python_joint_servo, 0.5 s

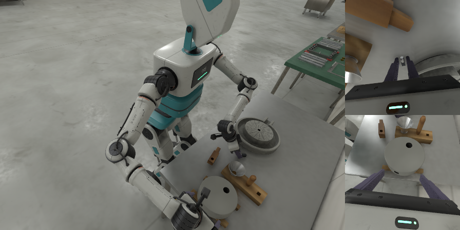R joints 24 68 -20 77 -76 86 -82, 450 -424 842, 14 56 -82, 97 -24 0, 128. L joints 74 -4 -105 83 -132 95 -53, 479 -9 769, 47 30 -83, -54 84 0, 26. Torso joints 334. Base. Camera 435 -739 1599, -36 62 -69, 82 57 8
right.servo_j([0.423, 1.187, -0.349, 1.348, -1.327, 1.496, -1.427])
right.gripper.move(0.128)
left.servo_j([1.292, -0.068, -1.838, 1.451, -2.307, 1.651, -0.931])
left.gripper.move(0.026)
torso.move(0.334)
base.move(0.000, 0.000, 0.000)

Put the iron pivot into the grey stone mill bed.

right.servo_j([0.422, 1.187, -0.348, 1.349, -1.327, 1.495, -1.427])
left.servo_j([1.317, -0.060, -1.819, 1.479, -2.287, 1.675, -0.933])
left.gripper.move(0.000)
